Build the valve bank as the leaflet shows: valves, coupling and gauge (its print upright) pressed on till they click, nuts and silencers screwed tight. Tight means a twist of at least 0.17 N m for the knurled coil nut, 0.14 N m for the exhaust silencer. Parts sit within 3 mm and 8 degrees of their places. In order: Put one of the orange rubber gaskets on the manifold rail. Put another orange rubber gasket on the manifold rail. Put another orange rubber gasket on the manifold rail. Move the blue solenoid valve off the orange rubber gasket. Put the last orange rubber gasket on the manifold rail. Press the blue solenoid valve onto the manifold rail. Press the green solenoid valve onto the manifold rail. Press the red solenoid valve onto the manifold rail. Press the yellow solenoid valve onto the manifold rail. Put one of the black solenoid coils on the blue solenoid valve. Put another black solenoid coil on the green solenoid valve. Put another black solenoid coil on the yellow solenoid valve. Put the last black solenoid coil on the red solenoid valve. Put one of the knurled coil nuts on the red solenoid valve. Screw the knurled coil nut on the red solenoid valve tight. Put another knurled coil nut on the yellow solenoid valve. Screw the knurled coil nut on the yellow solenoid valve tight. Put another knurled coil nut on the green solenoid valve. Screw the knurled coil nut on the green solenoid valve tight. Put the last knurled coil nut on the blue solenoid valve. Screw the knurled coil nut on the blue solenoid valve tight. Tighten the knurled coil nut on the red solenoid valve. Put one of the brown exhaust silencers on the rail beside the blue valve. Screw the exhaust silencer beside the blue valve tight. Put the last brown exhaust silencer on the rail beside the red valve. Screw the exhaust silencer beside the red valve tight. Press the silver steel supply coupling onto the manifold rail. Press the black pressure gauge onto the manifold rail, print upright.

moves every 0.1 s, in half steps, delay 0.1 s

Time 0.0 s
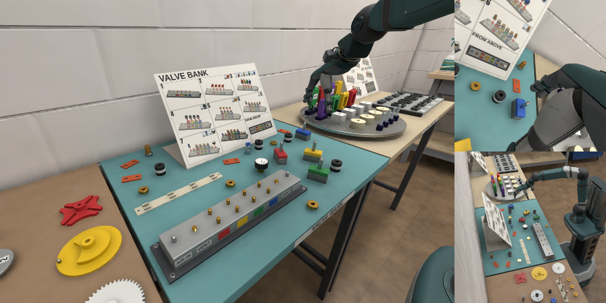C528 R566544411499600500481500598096t515488623i521606624m504606625e594476298

hold
Rm500498500
Ri498500500m500481499
Ri496500500m500456485
Ri495500500m501446462
Rm502460457
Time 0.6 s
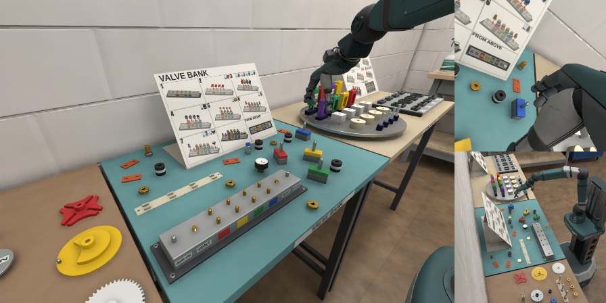C528 R566544411499600500481500598085t515488623i518605624m504571617e594476298

Ri498500500m502483470
Rm501496488
Rm500499494
Rt500501500i500499500m500500495
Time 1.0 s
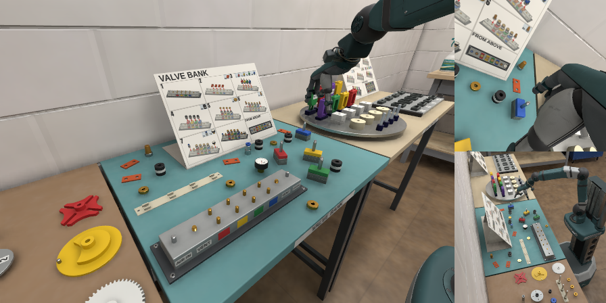C528 R566544411499600500481500598072t515488623i516605624m506544578e594476298

R484498499500496500500t500512501i500489501
R456496497500490500500t500513501i500487501
R427498495500484500500t500513499i499485495
R407506493500480500500t500511493i500487488
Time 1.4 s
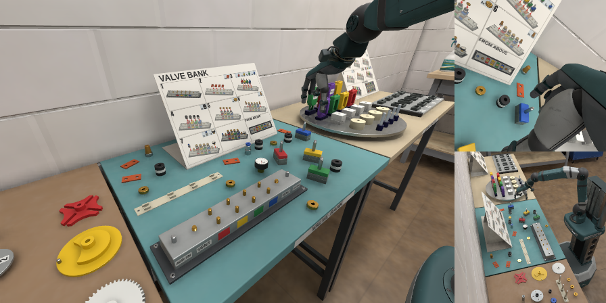C528 R559543411499600500475500597051t515501624i515590624m506544574e594476300

R396514489500478500500t500508491i500494492
R391518488500476500500t500503494i500498494
R390520482500476500500t500503494
R391520476500478500500t500504499i500496499
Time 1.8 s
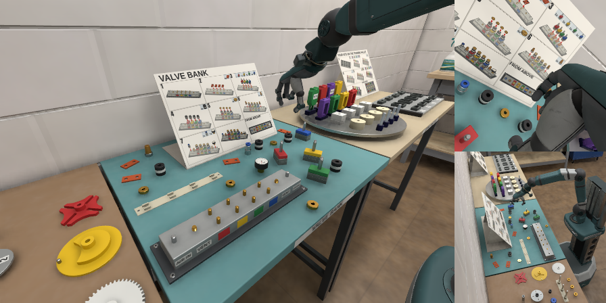C528 R538547409500600499459501591039t516510615i515582614m506544574e589477305

R391518469500478502500t500502497i500500499
R393518465500478502500
R394518461500478502500
R395518457500478500500
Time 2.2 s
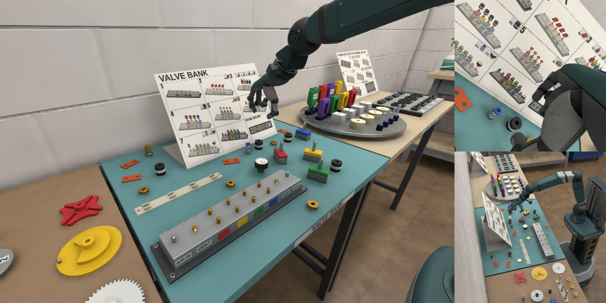C528 R520550403500600499447500585036t516512613i515582613m506544574e585478307

R398518452500478500500
R400518449500478502500
R403518445500478502500
R406516440500480502500
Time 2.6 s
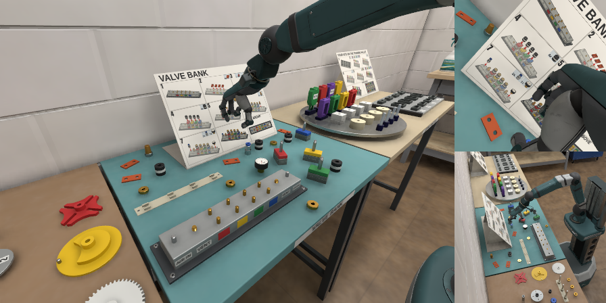C528 R498554393500600500433500574036t516512612i515582613m506544574e577480310

R407516438500480500500
R409516435500480500500
R410518431500480500500
R412516430500480502500
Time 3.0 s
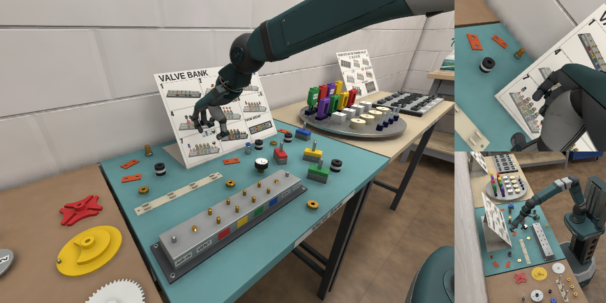C528 R482557382500600500424500565036t516512612i515582613m506544574e572482311

R411516435500480502500
R407514444500482500500
R400514460500484500500
R395512475500486500500
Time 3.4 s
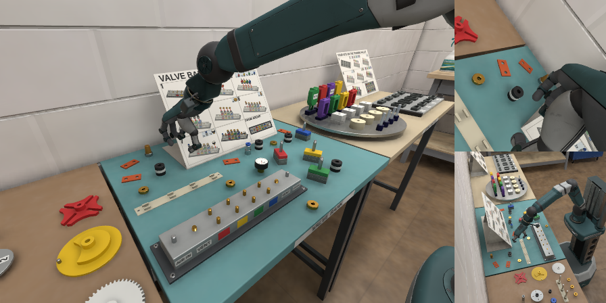C528 R461560370501600500415501553036t516512612i515582613m506544574e560487312

R392508494500490502500
R392506510500494502500
R397504526500496502500
R403502536
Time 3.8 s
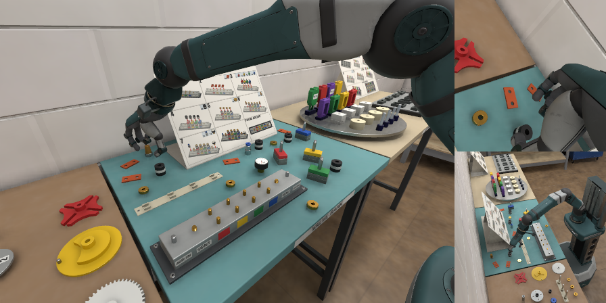C528 R442562370501600500412501548036t516512612i515582613m506544574e548496316

R421500535
R446500527
R469500517
R484500510
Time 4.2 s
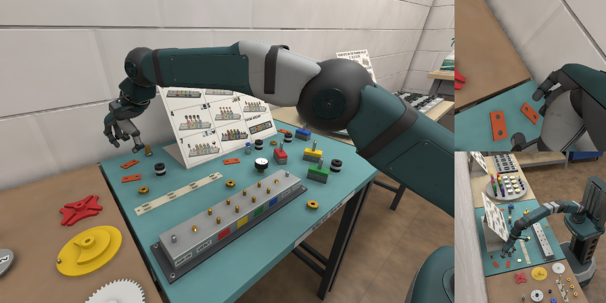C528 R427562377501600500412501548036t516512612i515582613m506544574e531518324

R491500504
hold
hold
Rt500499501i500501502
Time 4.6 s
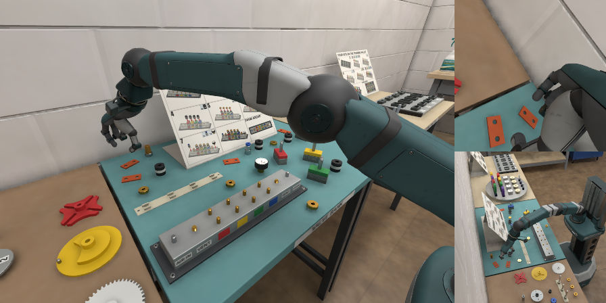C528 R426562377500600500412500548036t516512612i515582613m506544574e530521325

R500508500506492499500t500498502i500502503
R500516498512484498500
R499524494518476496500
R501528494522472497500
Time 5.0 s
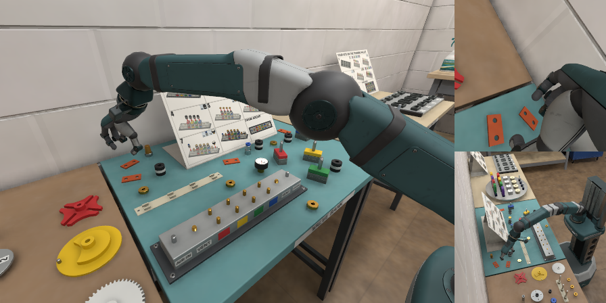C528 R426564377501600505409499541039t516510614i515584616m506544574e531520324

R501532494522472497500
R501530494522472496500
R501530494523472495500
R501532494523472495500
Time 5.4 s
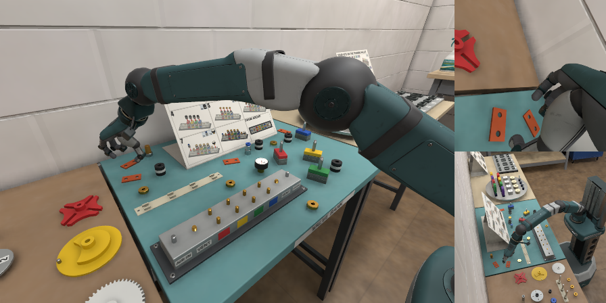C528 R426571377501597524402496519039t516510614i515584616m506544574e533514322

R501532494524472497500
R499532494524474497500
R500532492523474495500
R501532494522476496500
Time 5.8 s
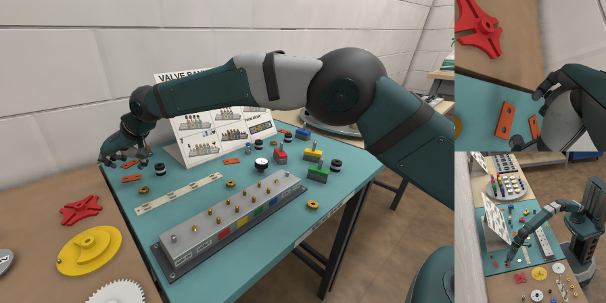C528 R426578376498592539400498499039t516510614i515584616m506544574e534512320

R501528496518482496500
R502520498512488498500
R502514498506494499500
R500510498
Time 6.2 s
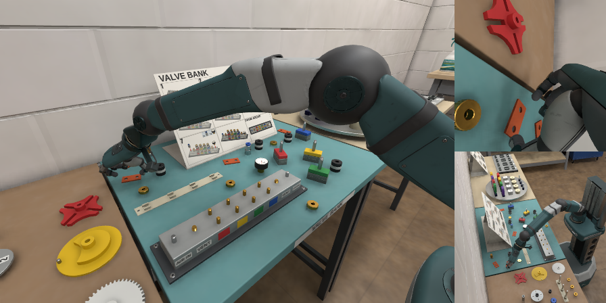C528 R426582376495588547401500489039t516510614i515584616m506544574e534512319

hold
R500502500500500500500
hold
hold
R497508507
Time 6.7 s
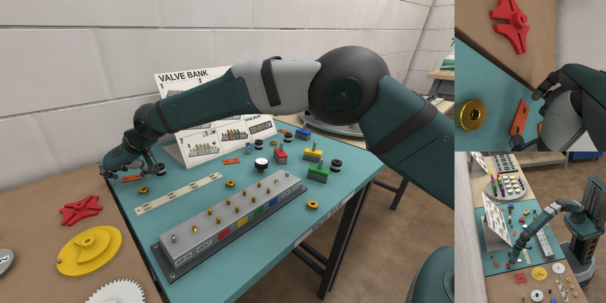C528 R426583375495588548401500489039t516510614i515584616m506544574e534512319

R496518511
R496522511
R500516508
R501512506500500500500t500500501
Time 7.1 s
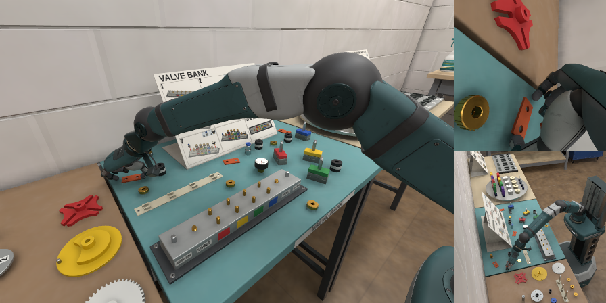C528 R425585377495588548401500489039t515510614i515584616m506544574e533514320

hold
hold
Ri500499500
Rt501503497i501494493
R499516504t501505493
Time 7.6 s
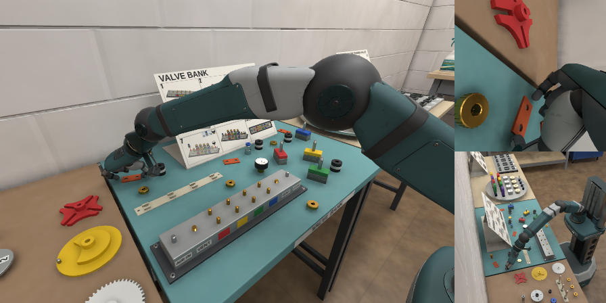C528 R425585377495588548401500490039t515510614i515584616m506544574e532514321

R497518507500502500500i501496494
R497514505t502504496i500496498
Rt502505498i500496499
R500508500500500500500t501501500i500498500
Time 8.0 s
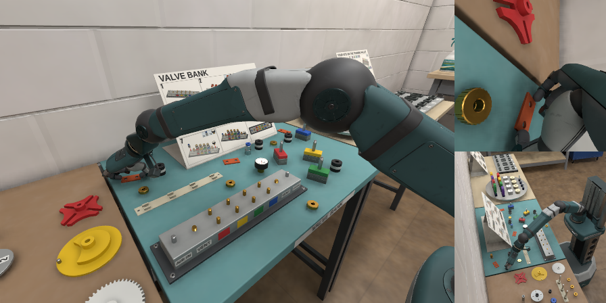C528 R425587379495588548400500490030t515516607i516578608m506544574e532516321

Rt501502500i501496499m500500497
hold
Rm500500497
Rm500500497
hold
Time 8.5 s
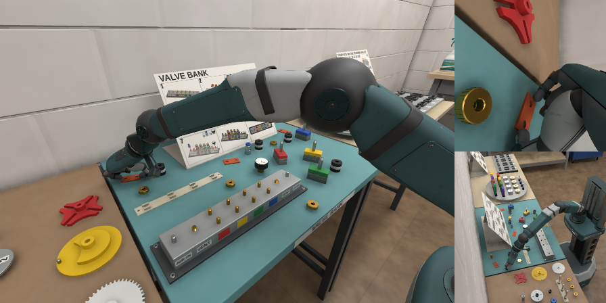C528 R425587379495588548400500490030t515516607i516578608m506544570e532515321

R500506500498502500500m500500497
R498506500489510498500
R498504500479520498500
R498504502473526499500
R498504502474528501500
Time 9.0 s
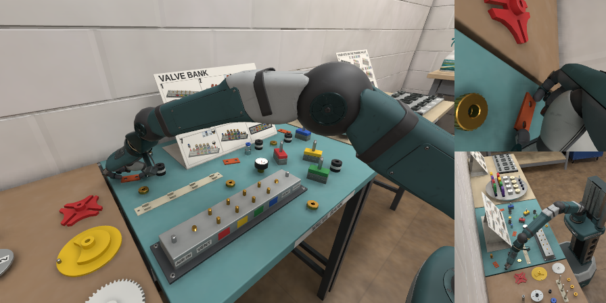C528 R425587379500592540400500499030t515516608i516578607m506544567e531518322

R498504502474528501500
R501504504476530503500
R501504504477530505500
R501504504477530505500
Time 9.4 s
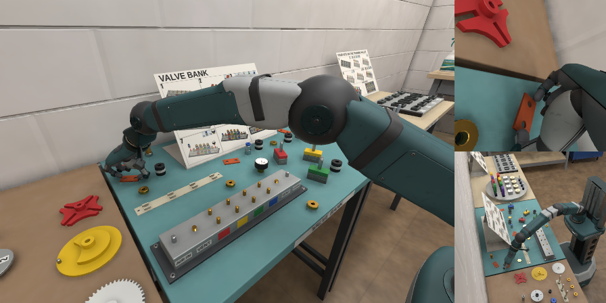C528 R425587378504597523402500519030t515516608i516577607m506544567e529522324

R501504504477532505500
R501504504477532507500
R503504504479532508500
R503504504480532510500
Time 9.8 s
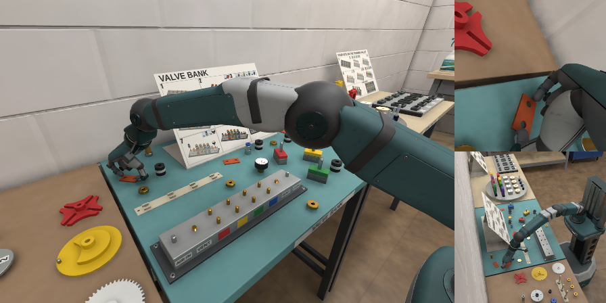C528 R425587378502600506408500540030t516515608i517577607m506544567e529523325

R503504504480532510500
R503506504482530510500
R503508504487518507500
R502508502
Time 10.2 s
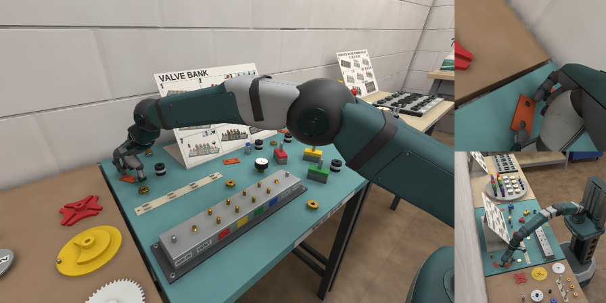C528 R425587378495600493418500558029t516516608i517575606m506544567e530522325

R500506500498502500500
R500500500
R500494502
R500482502t500503499m500500499
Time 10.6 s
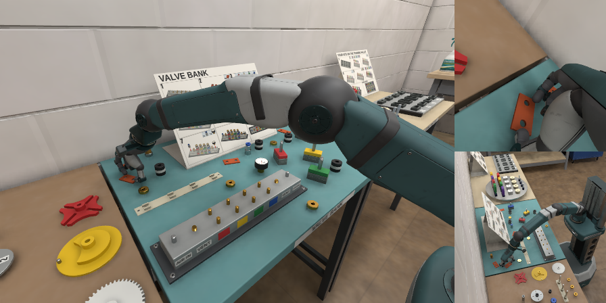C528 R425587378494600493419500559027t516516607i517574607m506544567e530522325

R502464500t501504498i500498500
R503446495
R508444488500498500500t501504500i500496501m500500508
R508468488i500496501
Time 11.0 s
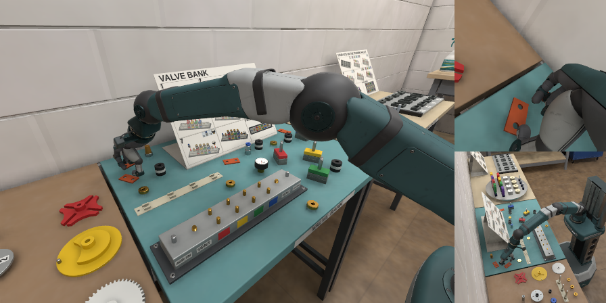C528 R426579378494600493419500559022t517521606i517572607m506544567e532518324

Ri500496501
R500502500t500503500i500495500
Rt500503500i500495500
Rt501503500i501495500
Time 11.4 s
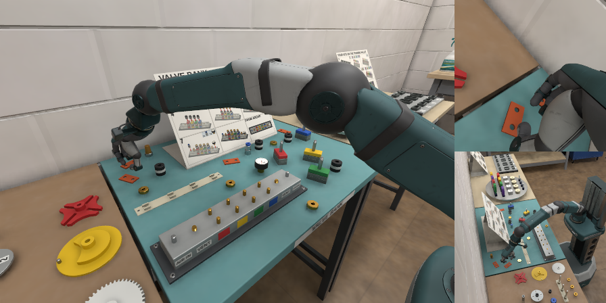C528 R426577376494600493419500559016t517524606i517567608m506544574e532517324

Rt501503500i501495500
Rt501503500i501495500
Rt500504500i500495500
Rt500504500i500495500
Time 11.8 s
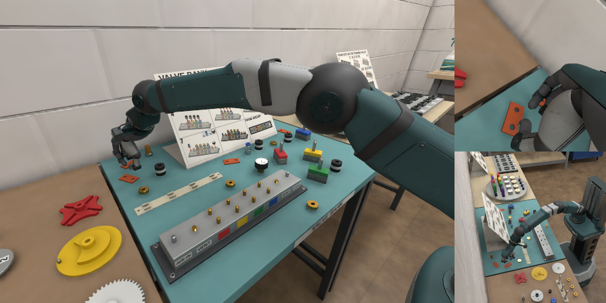C528 R426577376494600493419500559009t518528607i518560608m506544574e532517324

Rt500504500i501495500
Rt500501500i500499500
R498502500504496499500t499488500i498518499
R496504499507488496500t496482505i496525505
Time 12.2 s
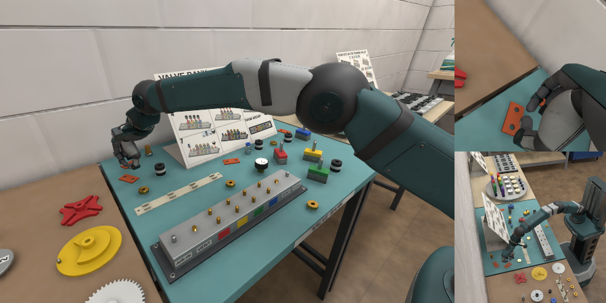C528 R426577376495600493419500558004t518531607i519557608m506544575e532517324

R493508497511482494500t497485505i497521505
R491510498512478491500t497490504
R492510500513478493500
R492512500513480493500
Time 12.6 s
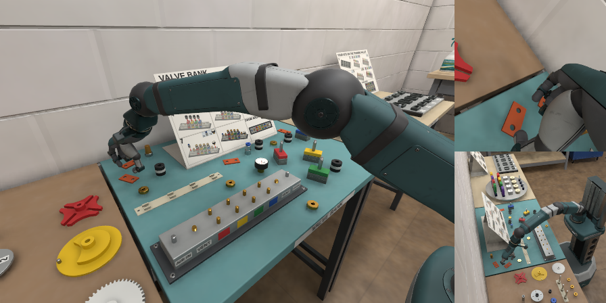C528 R425578376500600500412500547035t514513612i515582613m506544575e530520324

R494510499509486496500t501499500
R496510499505490497500
R498508500
R500508500502498500500
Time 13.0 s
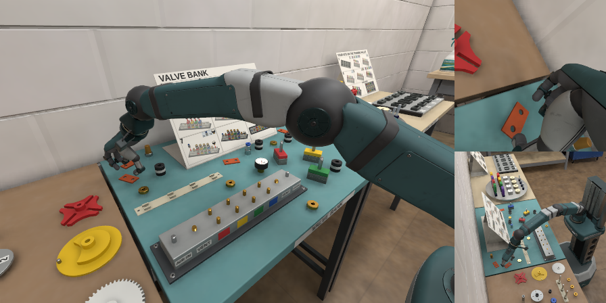C528 R424580376502600506408500539036t515512612i515582613m506544575e529522324

hold
hold
hold
R498514502498502500500
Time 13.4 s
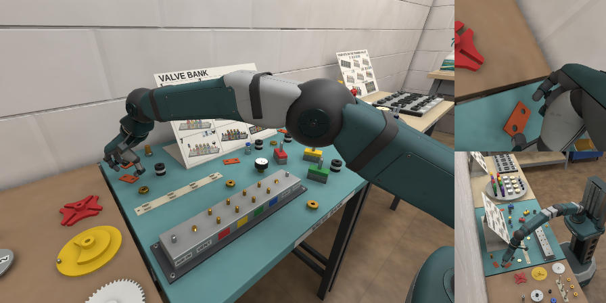C528 R424581376502600507408500538036t515511612i515582613m506544575e529522324

R499528504
R499530504498502500500
R500522502
hold
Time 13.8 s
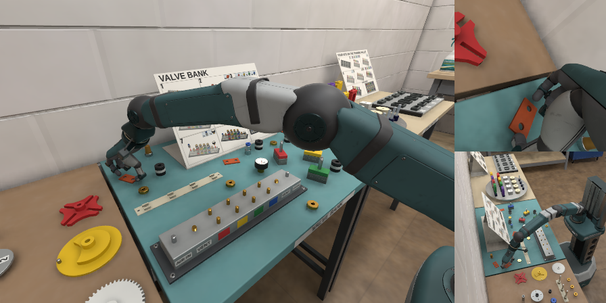C528 R424586377502600506408500539036t515511612i515582613m506544575e528524325

hold
R500506502
hold
Rt501505495i501495495
R500512502
R500514502t501504496i501496496
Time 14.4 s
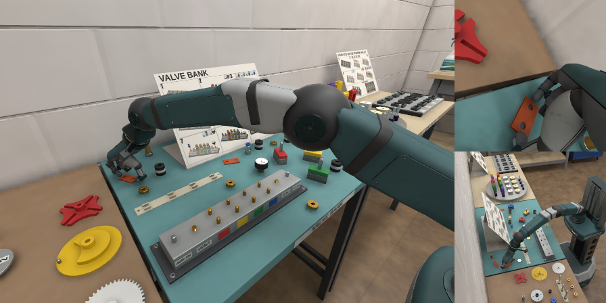C528 R424587377502600506408500540032t515514609i516579610m506544575e528524325

Rt500500499i500501500
R500508500t500502501i500499501m500500498
Rt500502501i500498501m500500497
Rt500503499i500497499m500500497
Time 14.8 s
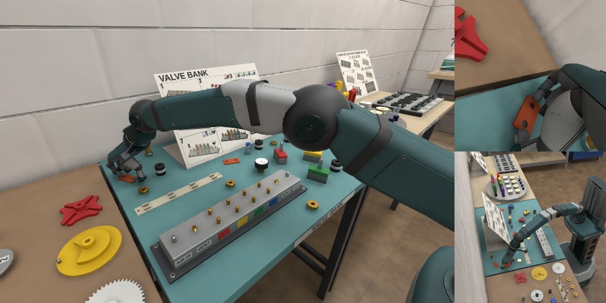C528 R424587377502600506408499540030t516516607i516578608m506544573e528524325

Rm500500497
Rm500500497
R500506500
Rm500500497
R500506500498502500500
R500504502492512502500
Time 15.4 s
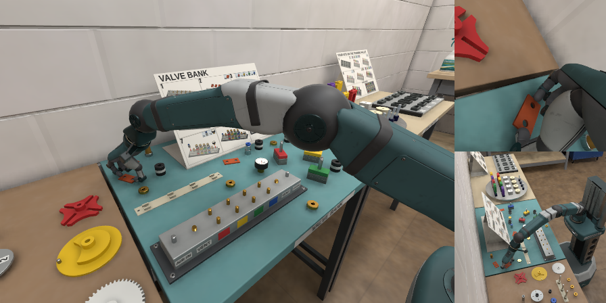C528 R424588377502600506408499540029t516517607i516578607m506544568e528524325

R500504502487520505500
R500504502483526508500
R502504502482528510500
R503504504482528512500
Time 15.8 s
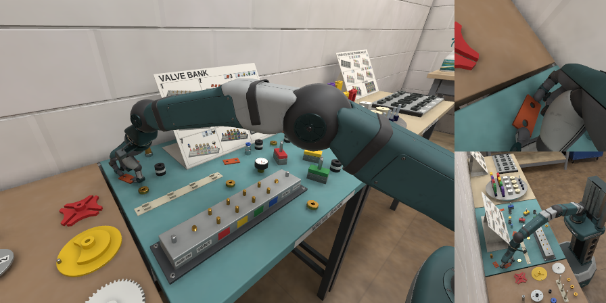C528 R424588377498600497415500552029t516517607i516578607m506544567e529524325

R503504504484526512500
R502506502489516506500
R500508500
R500506500498502500500
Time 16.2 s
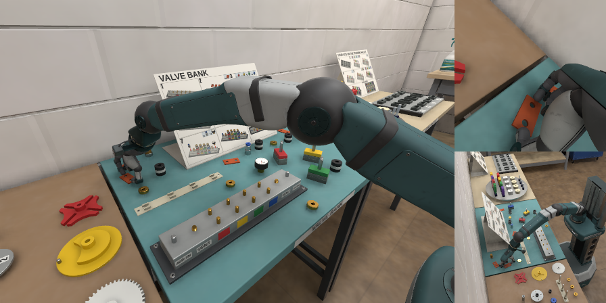C528 R424588377490599489423500564029t516517607i516578607m506544567e530522325

R500500500
R500494500
R502482500
R502462500
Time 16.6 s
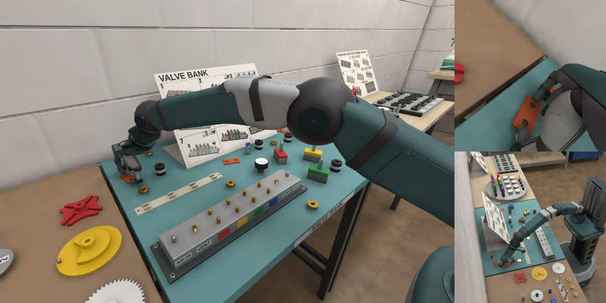C528 R424587377490599488424500564029t516517607i516578607m506544567e530522325

R508442498
R528428496
R552422493500502500500
R577436488500504500500
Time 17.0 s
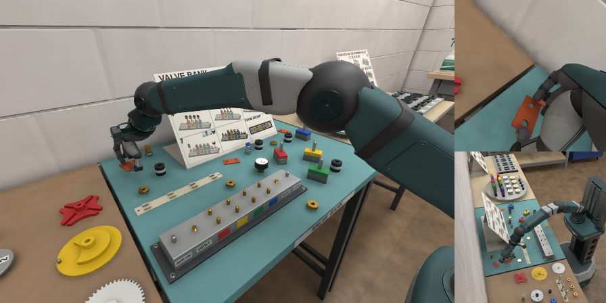C528 R427575377490599489424500565029t516517607i516578607m506544567e533516324

R593456487500506500500
R603474485500506498500
R607486484500506498500
R609496481500506498500
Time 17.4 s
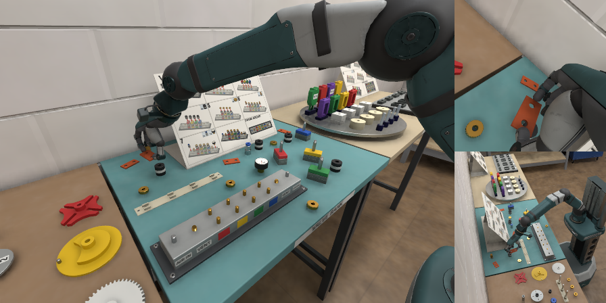C528 R446567374489599489426499568029t516517607i516578607m506544567e547498318

R608500480500508498500
R607500476498508498500
R607500474500506498500
R606500472500506498500
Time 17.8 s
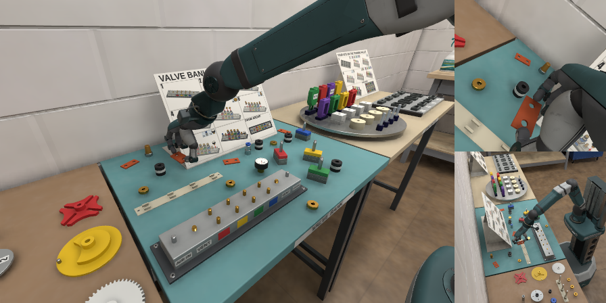C528 R471566368488599490430499572029t516517607i516578607m506544567e568483308

R606500470500506498500
R604502468498508498500
R603500464498506498500
R602502462500506498500
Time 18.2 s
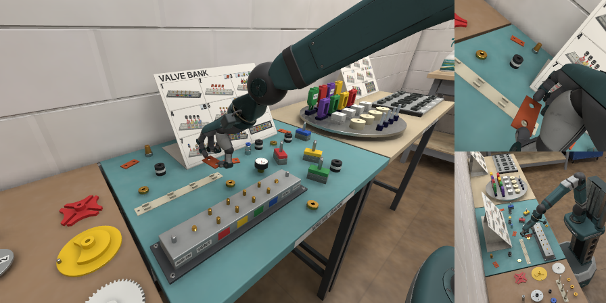C528 R489566362488599491434499575029t516517607i516578607m506544567e580478301

R602504460500506498500
R598508459498506498500
R590512463497508496500
R568516474
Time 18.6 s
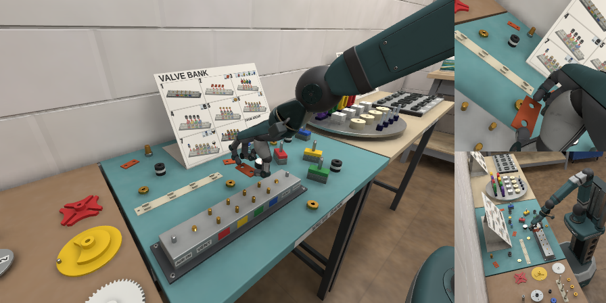C528 R510567353487599491437499578029t516517607i516578607m506544567e596475289

R544518485500504498500
R521516494
R508510498
R502506500
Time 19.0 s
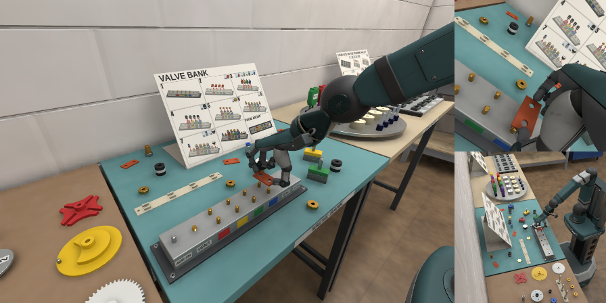C528 R518571350488599491439500579029t516517607i516578607m506544567e602476284

hold
hold
hold
R498508500
R496516501
